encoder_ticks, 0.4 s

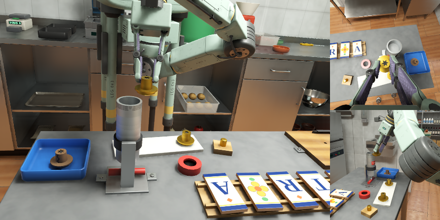R joints -43 113 52 108 79 100 -56, 670 -145 228, 46 -14 -88, -30 -95 0, 23. Torso joints 538. Camera 1184 -294 386, -85 33 -41, 32 94 9
1558,3330,2642,3280,2950,3187,1410,23,538

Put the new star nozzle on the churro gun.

1647,3360,2694,3158,2979,3161,1481,17,538
